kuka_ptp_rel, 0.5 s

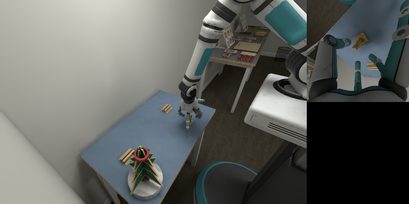R joints -24 43 123 -46 27 61, 440 77 94, 4 -34 -94, 99 11 0, 65, tips 0 -41 146, 112 -36 129, 24 33 146, -23 32 147, -112 -37 129. Torso joints 798. Camera 150 705 702, 55 -58 -61, -75 -66 -5

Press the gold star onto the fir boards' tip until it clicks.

PTP_REL {A1 1.57, A2 4.81, A3 -1.75, A4 -5.79, A5 -2.20, A6 4.98}
GRIP(47.3)
SET_thumb({thumb_x 0.0, thumb_y 6.2, thumb_z 0.0})
SET_middle({middle_x -4.1, middle_y -5.8, middle_z 0.0})
SET_ring({ring_x 4.3, ring_y -5.6, ring_z 0.0})
